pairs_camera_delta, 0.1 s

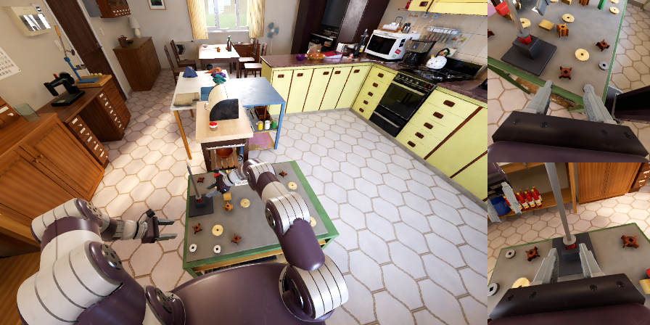R -191 157 887, -82 49 30, -17 -70 70, 40. L -329 306 747, 65 27 71, 43 64 -63, 60. Base. Camera 878, 0 -71 -71

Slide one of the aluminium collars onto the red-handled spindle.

R: position x=+55 y=+4 z=-4 rotation rx=+0.0 ry=+1.4 rz=+0.3 grip=+2 | L: position x=+37 y=+40 z=+8 rotation rx=-0.3 ry=+8.3 rz=+8.2 grip=-5 | base forward=+0 left=+0 turn_left=+0.0
